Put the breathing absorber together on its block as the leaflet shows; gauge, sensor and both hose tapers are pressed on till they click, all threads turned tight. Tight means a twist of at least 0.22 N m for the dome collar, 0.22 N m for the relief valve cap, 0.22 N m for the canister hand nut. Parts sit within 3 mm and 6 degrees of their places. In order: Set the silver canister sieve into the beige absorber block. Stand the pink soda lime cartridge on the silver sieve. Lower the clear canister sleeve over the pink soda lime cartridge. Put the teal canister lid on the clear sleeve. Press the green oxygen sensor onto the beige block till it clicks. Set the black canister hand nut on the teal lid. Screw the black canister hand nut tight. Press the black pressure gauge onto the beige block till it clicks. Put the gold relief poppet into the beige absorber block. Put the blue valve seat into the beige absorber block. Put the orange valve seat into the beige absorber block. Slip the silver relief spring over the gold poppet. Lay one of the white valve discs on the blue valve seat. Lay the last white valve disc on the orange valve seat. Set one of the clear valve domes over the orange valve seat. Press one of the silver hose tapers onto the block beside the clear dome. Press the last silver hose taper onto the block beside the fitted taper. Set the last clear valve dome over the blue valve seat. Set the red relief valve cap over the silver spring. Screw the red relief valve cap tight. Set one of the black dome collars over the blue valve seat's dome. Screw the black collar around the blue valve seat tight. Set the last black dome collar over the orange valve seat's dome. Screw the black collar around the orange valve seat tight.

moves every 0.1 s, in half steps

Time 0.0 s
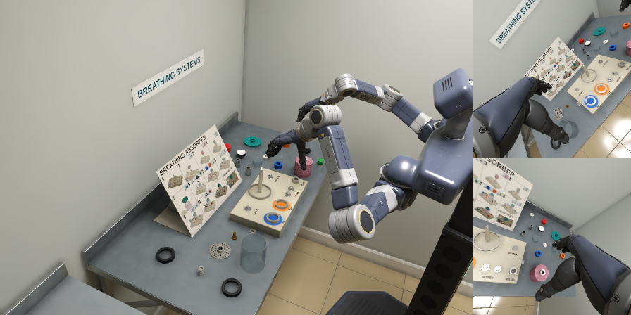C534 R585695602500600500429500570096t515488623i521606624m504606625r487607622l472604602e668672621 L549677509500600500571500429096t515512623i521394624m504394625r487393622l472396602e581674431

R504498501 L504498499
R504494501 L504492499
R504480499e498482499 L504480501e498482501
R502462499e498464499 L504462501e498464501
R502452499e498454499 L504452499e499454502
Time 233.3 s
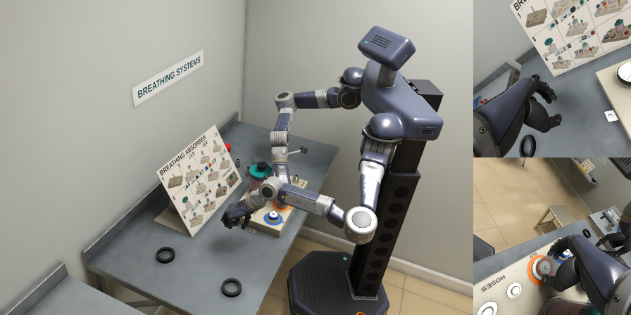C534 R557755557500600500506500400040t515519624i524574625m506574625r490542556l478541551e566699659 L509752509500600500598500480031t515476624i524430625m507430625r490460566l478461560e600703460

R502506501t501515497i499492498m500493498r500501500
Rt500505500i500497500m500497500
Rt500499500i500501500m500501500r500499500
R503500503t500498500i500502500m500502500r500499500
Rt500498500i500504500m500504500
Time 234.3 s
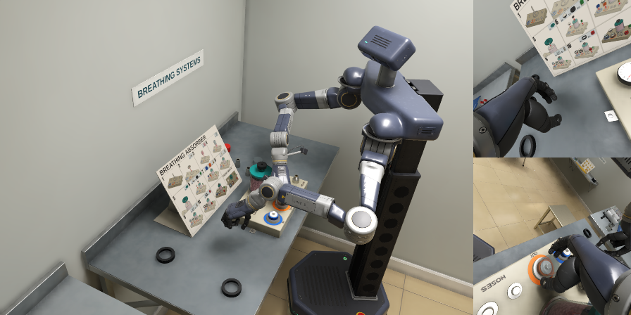C534 R557756557500600500506500400053t515512624i524581625m506580625r491541562l478540555e567700659 L509752509500600500598500480031t515476624i524430625m507430625r490460566l478461560e600703460

Rr500500504l500500502
hold
Rr500500502l501500502
hold
Rl500500502
R502496501 L501496502
R502482501 L503480505
R501462502e491476502 L503462513500502500500
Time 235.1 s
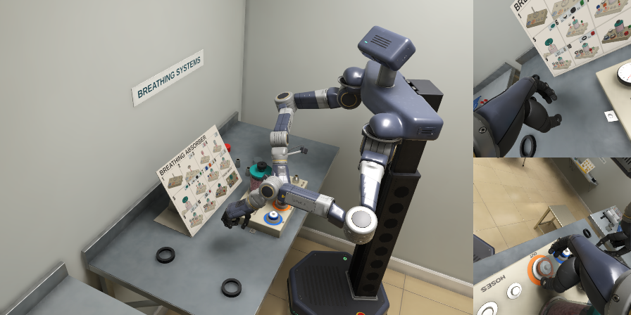C534 R557756557500600500506500400053t515513624i524581625m506581625r491541566l478540559e566699659 L509752509500600500598500480031t515476624i524430625m507430625r490460566l478461560e600702460

R502436509500506500500e491462512 L502446540502506501500
R503418521500512500500e496454524 L503440567499508502500
R503422550500516500500 L506452590499508502500
R504436580500520500500 L504470604500508500500e436486531
R505464599500522500500 L504482613500508500500e432488540
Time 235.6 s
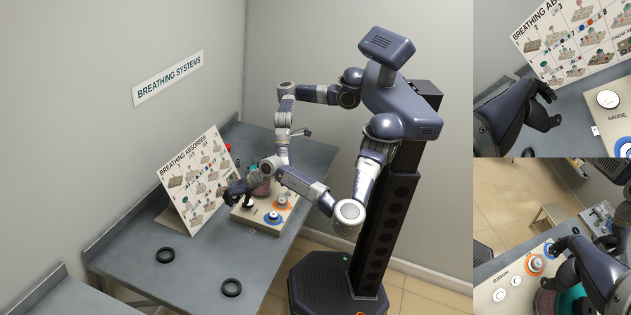C534 R557736567500600500494500400053t515513624i524581625m506581625r491541566l478540559e569689670 L509739528500600500596500473031t515476624i524430625m507430625r490460566l478461560e589697464

R505490609500522500500 L504486613500508500500e432492546
R502506612500520500500 L506490611500508500500e435496553
R502512610500520500500 L504492611499508502500e435494560
R501514610501520498500 L504492611499510502500e437494566
R497514609501522498500 L505492609502510501500e442494572
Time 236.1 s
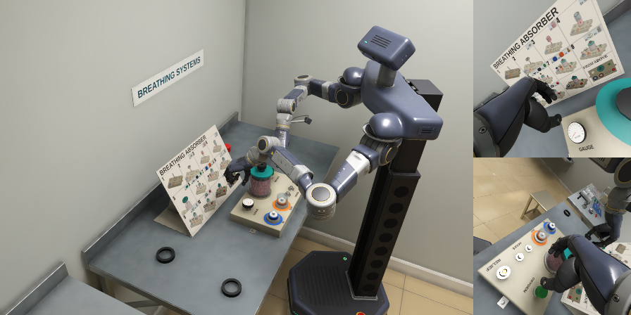C534 R557737597500600499474499403053t515513624i524581625m506581625r491541566l478540559e595690693 L510736558499600500594501465031t515476624i524430625m507430625r490460566l478461560e571695479

R492512610502522501500 L505490609502508501500e447494575
R488512609502520501500 L505490609501508502500e450490582
R486514608501520498500 L505492609499508502500e455488585
R484514609500522500500 L503492608500508500500e460486589
R482512609502522501500 L503490608502508501500e468488591
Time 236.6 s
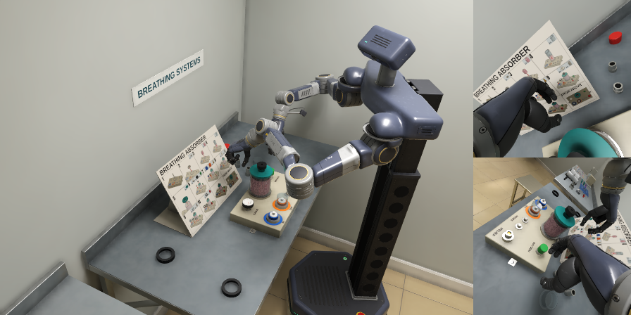C534 R553741627500600499455499411053t515513624i524581625m506581625r491541566l478540559e622691701 L510734588499600500591501458031t515476624i524430625m507430625r490460566l478461560e558691502

R479512606502522501500 L505490607501508502500e476490593
R475512605502520501500 L505490607501508502500e482486594
R473512605502520501500 L505492607502510501500e488482596
R471510604500522500500 L503494606502510501500
R471510604500522500500 L503498606501508502500
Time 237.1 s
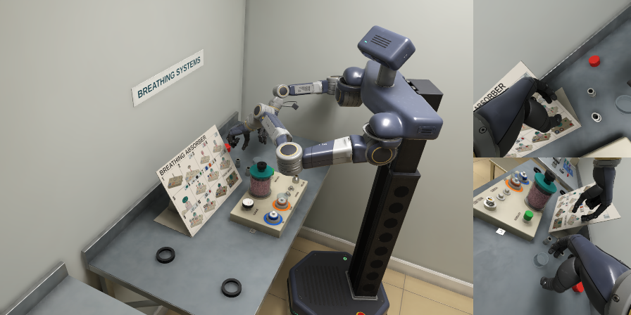C534 R547744653500600500440500420053t515513624i524581625m506581625r491541566l478540559e634693701 L511732615499600501587501451031t515476624i524430625m507430625r490460566l478461560e554687528

R471510604502522501500e500500500 L504514602501508502500
R471512602502520501500e491496502 L505536594501508502500
R471514598502520501500e485502500 L505566569501508502500
R474518586502518501500e482508497 L503590544501508502500
R482522561502514501500e484508498 L501600519502508501500
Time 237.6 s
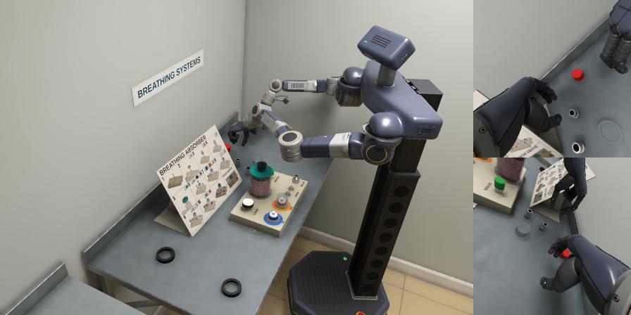C534 R539748682500600499426500433053t515513624i524581625m506581625r491541566l478540559e633694701 L512743640498600501583502445031t515476624i524430625m507430625r490460566l478461560e559691550

R491522535502510501500 L502596501502508501500
R498512514 L502574494502506501500
L502546494
R502498499 L501522496499502502500
hold
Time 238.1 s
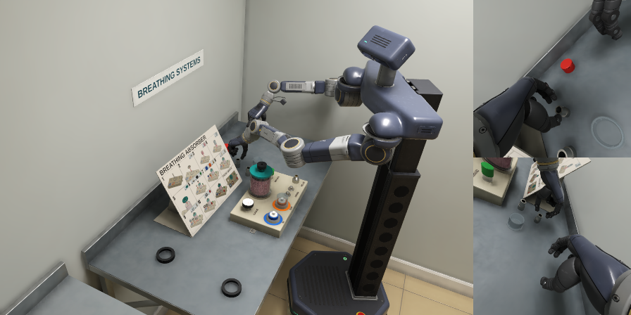C534 R537752689500600500422500438053t515513624i524581625m506581625r491541566l478540559e632695700 L511763642498600501580502440031t515476624i524430625m507430625r490460566l478461560e563699552

hold
L503498497
hold
hold
R503496497
R502496494 L503496497
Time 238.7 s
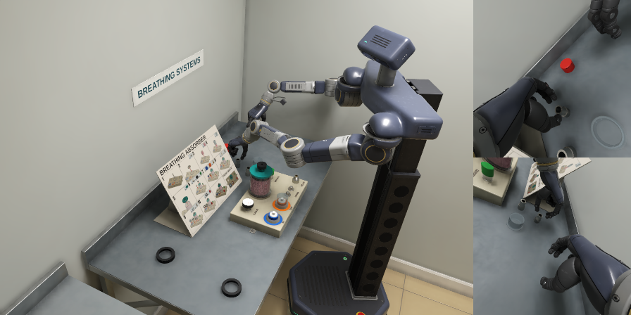C534 R536752689500600500422500438053t515513624i524581625m506581625r491541566l478540559e632695700 L511763642498600501580502440031t515476624i524430625m507430625r490460566l478461560e563699552

hold
hold
hold
L503516497
L503532497t500496500i500504500m500504500
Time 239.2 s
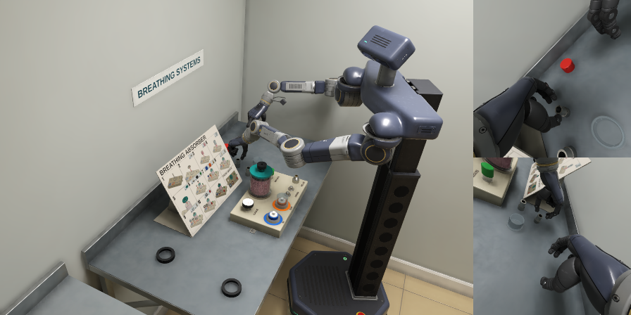C534 R536752688500600500422500438053t515513624i524581625m506581625r491541566l478540559e632695700 L511763641498600501580503440031t515476624i524430625m507430625r490460566l478461560e563699552

L503538497m500505500
L503532497t500496500i500504500m500505500
L503518497t500496500i500504500m500505500
L502504499i500504500m500505500
R503498497 Lt500497500i500504500m500505500
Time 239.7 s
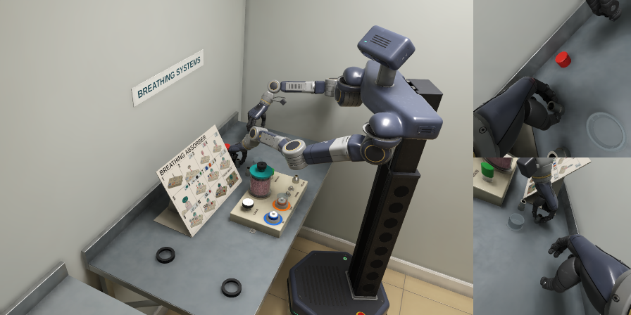C534 R536752688500600500422500438053t515513624i524581625m506581625r491541566l478540559e632695700 L511771641498600501580502440020t515471624i524436625m507436625r490460566l478461560e565702554

Lt500497500i500505500m500505500
Lt500501500i500505500m500499500
Lt500499500i500501500m500501500
Lt501491498i499502499m499504498r500500499l500500499
Lt501484496i499505498m499508497r500500497l501500497
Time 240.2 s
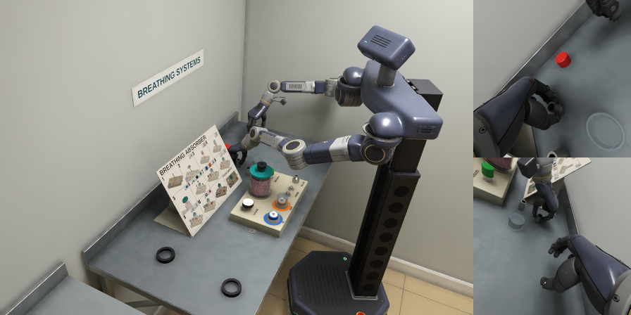C534 R536752688500600500422500438053t515513624i524581625m506581625r491541566l478540559e632695700 L512771641498600501580502440017t515471624i524439626m506439626r490460566l478461560e565702554

L503496497t501486496
L503482497t501487496i499506498r500500497l501499497e494488498
L503462497r500500497l501499497e487480493
L505434495500502500500e482474483
L511416488500504500500r500500497l500500498e475470471
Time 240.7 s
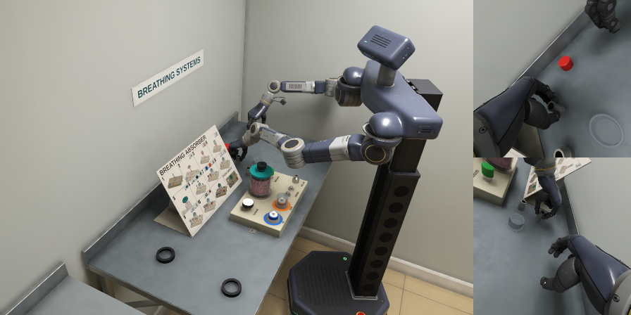C534 R536752688500600500422500438053t515513624i524581625m506581625r491541566l478540559e632695700 L512763641498600501580502440014t515469624i524439625m506440625r490460561l479460555e562699551

L527408474502504501500t501487496i499507498m500507497l500500498
L546416456500506500500t501486496m500508497r500499497l500500498
L563438440t501484495i499508497m500509496l500499498
L576462431501506498500t501482494i498509497r500499498e486500418
L581484426501506498500r500499498l500499499e494508418
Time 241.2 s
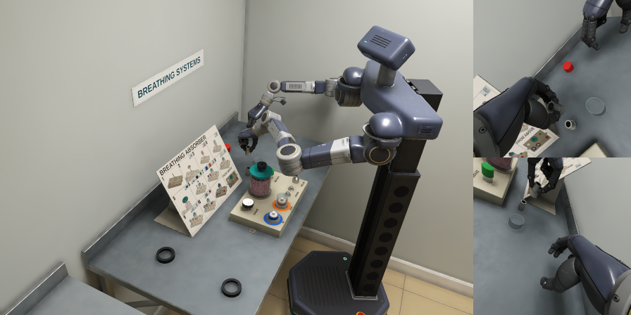C534 R536752688500600500422500438053t515513624i524581625m506581625r491541566l478540559e632695700 L525745629497600502577503436014t515469624i524440625m506440625r490459558l479459552e556695532

L584496423499506498500l500499499e502516422
L584502423499506498500t502482494i499509497r499499499e507518425
L582500422e513520427
L581500420498504499500e517518426
L579502417498506499500e521516427
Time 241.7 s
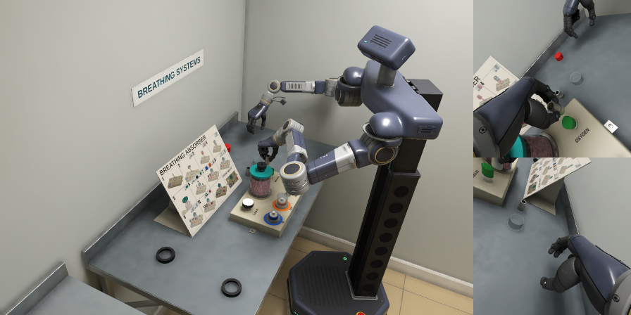C534 R536752688500600500422500438053t515513624i524581625m506581625r491541566l478540559e632695700 L546744608497600502574503433014t515468624i524440625m506440625r490458556l478458551e558700511

L574502414499506498500e526514422
L569502410501506498500e534508418
L556502403500506500500e544502404
L545506400e554496394
L529520411499504498500
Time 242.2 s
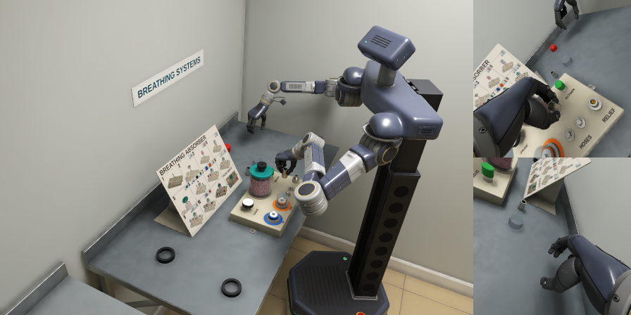C534 R536752688500600500422500438053t515513624i524581625m506581625r491541566l478540559e632695700 L562745583497600502571504429014t515468624i524440625m506440625r490458556l478458551e569701485

L519536428499506498500
L509540459
L504534485
L503522497
hold
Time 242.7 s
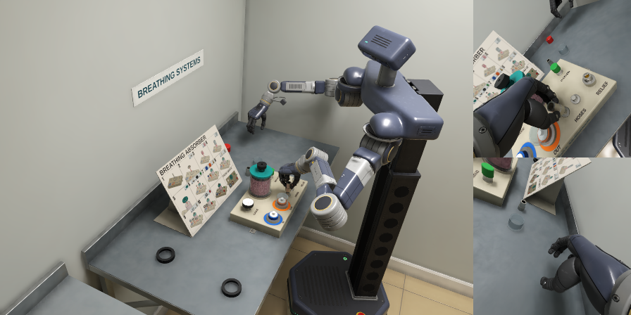C534 R536752688500600500422500438053t515513624i524581625m506581625r491541566l478540559e632695700 L565753574498600502569502427014t515468624i524440625m506440625r490458556l478458551e579703474

hold
hold
L501502498
L501508496
L503510497
L502508499
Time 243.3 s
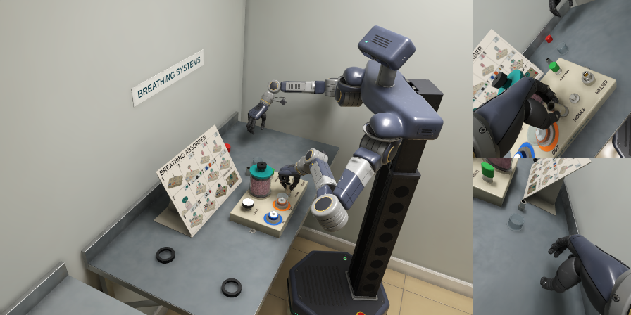C534 R536752688500600500422500438053t515513624i524581625m506581625r491541566l478540559e632695700 L565755573498600502569502427014t515468624i524440625m506440625r490458556l478458551e580704474

L501508498
L502506499
L502504499
hold
hold
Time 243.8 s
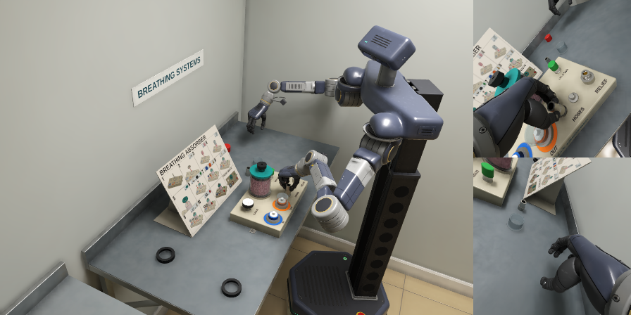C534 R536752688500600500422500438053t515513624i524581625m506581625r491541566l478540559e632695700 L565757574498600502569502427014t515468624i524440625m506440625r490458556l478458551e581704474

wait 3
Lt503482494i498510496r500499500
hold
hold
L502500501t504470487i497515494m499514493
L502502501t507457475i496522489m498521488
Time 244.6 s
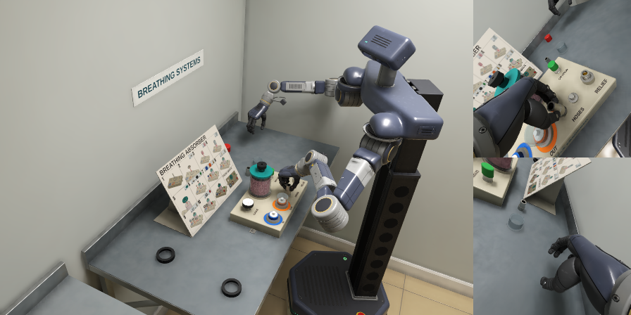C534 R536752688500600500422500438053t515513624i524581625m506581625r491541566l478540559e632695700 L565757574498600502569502427013t515468624i524440625m506440625r490457556l478458551e580705474

L501504498t507456475i496523489m498522488
L502506499t507456475i496524489m498523488
L502508499i497525488m497523487
L502510499t506457475m497524487
L502510499
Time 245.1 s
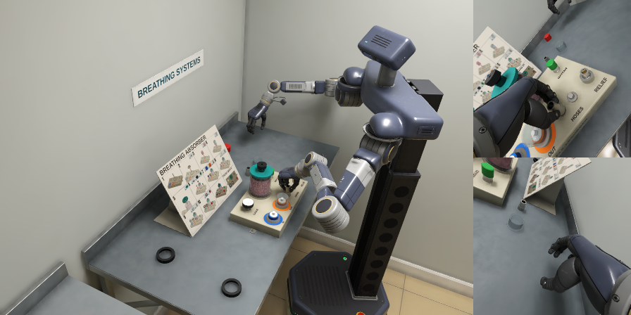C534 R536752688500600500422500438053t515513624i524581625m506581625r491541566l478540559e632695700 L565758574498600502569503427012t516467624i525440625m507440625r490457556l478458551e581705474

L502514499t505461479i495522490m498522488r500499499
L502518499t506457475i495524489m498523487
L502522499
L501528498t506456474i496523489
L499530496m500523487
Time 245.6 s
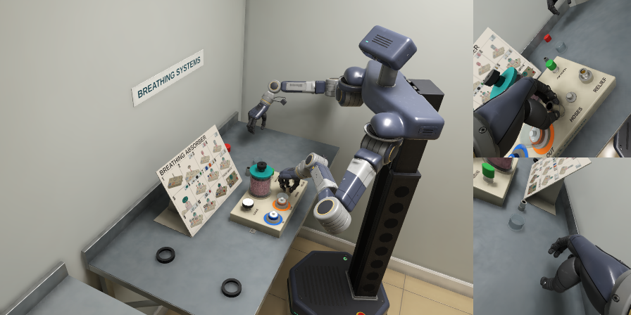C534 R537752688500600500422500438053t515513624i524581625m506581625r491541566l478540559e632695700 L565759574497600503568504427010t514468624i526445623m504441624r490457556l478458551e582706474

L499530496
Li493516492m500522489
hold
hold
L501518498t506458477i493514493m499521490
L502510499t504462481i493512494m499518492
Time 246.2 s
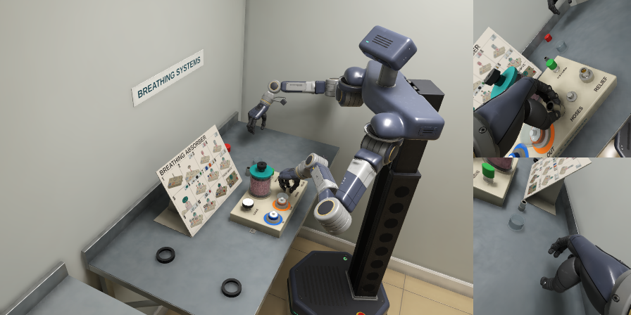C534 R537752688500600500422500438053t515513624i524581625m506581625r491541566l478540559e631695700 L565759574497600503569504428010t516468624i527445624m506440624r490457556l478458551e582707474

L501504498t504466484i494511495m499517492e494492500
L501500498t504469486i495511495m500516493
L500498500t503471488i496512495m499515493
Lt503473489m500515494
Lt503474490m500514494
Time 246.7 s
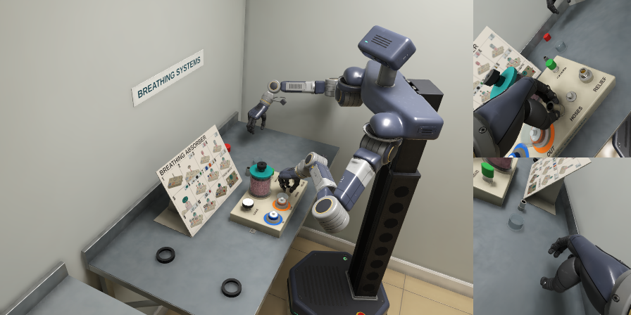C534 R536752688500600500422500438053t515513624i524581625m506581625r491541566l478540559e632695700 L565759574498600502569502427012t515468624i525442624m505440625r490457556l478458551e581705474

L499498498t502480493i498509497m500511496
L499500498t501493498i499503499m501503499
L499502498t500501500i500499500m500499500
Lt500502500i500497500m500497500
Lt500502500i500496500m500496500
Lt500503500i500496500m500495500
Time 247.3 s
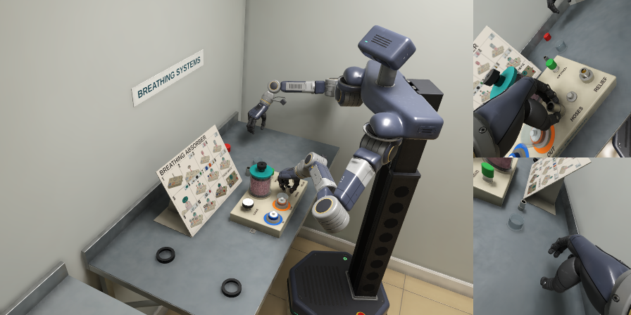C534 R536752688500600500422500438053t515513624i524581625m506581625r491541566l478540559e632695700 L565759574498600502569502427019t515472624i525439625m505437625r490457556l478458551e581705474

Lt500505500i499493500m500495500r500502504l500502504
Lm501496500r500501503l500501503
L502496499t500502500r500502507l501502506
L504484499r500501504
L502468499i500499501r500500504l500500503
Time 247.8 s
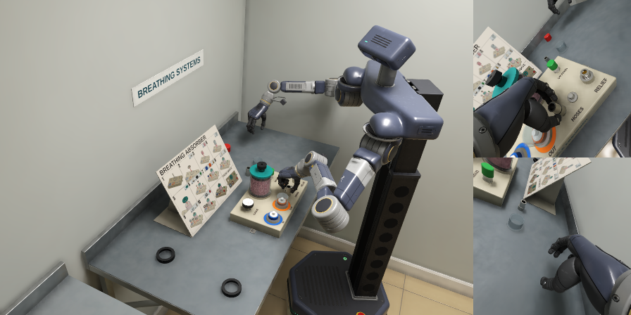C534 R536752688500600500422500438053t515513624i524581625m506581625r491541566l478540559e632695700 L565757574498600502569502428028t515475624i524432625m506432625r490459562l479461557e581705474

L502450499r500500502l500500502
L502440507500498500500t500499500r500500502e472476511
L504450540500494500500e449496553
L501470575500488500500t500501501i499499500m500498501r500500502l501500501e434520596
L477492589500486500500r500501501e438524610
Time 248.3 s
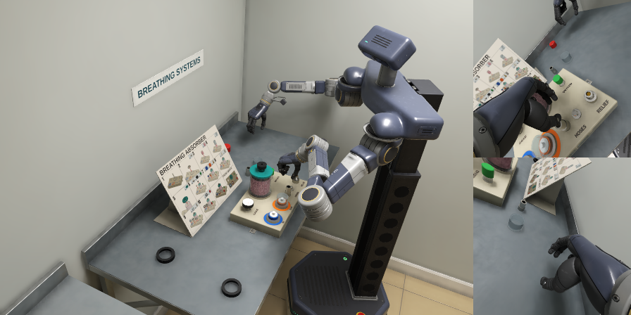C534 R536752688500600500422500438053t515513624i524581625m506581625r491541566l478540559e632695700 L564746585498600502573502432029t515476625i524431626m506431625r490459565l479461559e570703485

L450508590500486500500t500501500i500499500m500498500r500501501e453516601
L433512584500486500500e464506590
L424510577501484502500e472498586
L419508574501484502500e476492576
L415508571501486502500e480488576
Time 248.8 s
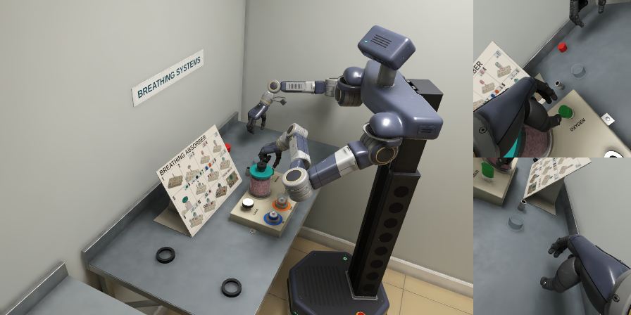C534 R536752688500600500422500438053t515513624i524581625m506581625r491541566l478540559e632695700 L544748607499600501582502443031t515476624i524430626m506430625r490460566l479461559e560704511

L414512571501486502500e485490575
L416522567501486502500e491492576
L427538560501486502500e500500572
L440552547501488502500e507508562
L462554525501490502500e510514542
